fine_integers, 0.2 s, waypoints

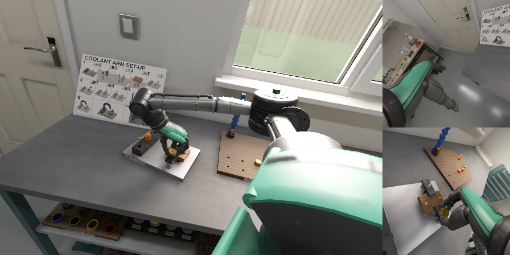R 422 -443 83, 0 0 -100, -64 -77 0, 19, tips 14 27 124, 24 61 125, 6 62 125, -10 43 56, -22 42 51. L 556 -39 488, 0 0 -100, -100 0 0, 96, tips 15 12 123, 21 -106 124, 4 -106 125, -13 -107 122, -28 -104 102. Base. Head -53 26. Camera 136 -74 487, 45 -72 -53, -79 -60 14
42162,-44348,8295,29519,-10697,-42,1935,1412,2717,12376,2351,6101,12529,641,6202,12477,-997,4321,5552,-2185,4194,5094,55607,-3858,48817,22214,-22200,1,9600,1509,1199,12309,2107,-10568,12423,399,-10622,12529,-1253,-10688,12155,-2813,-10439,10221,0,0,0,-9318,4597

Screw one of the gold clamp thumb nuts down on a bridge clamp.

42138,-44303,8358,29510,-10737,-54,411,1515,3618,12176,2252,5704,12329,641,5801,12377,-1030,4266,5571,-2116,4116,5146,55541,-3832,48844,22210,-22199,8,9600,1509,1200,12309,2107,-10568,12423,399,-10622,12529,-1253,-10688,12155,-2813,-10439,10221,2,1,-1,-9311,4593
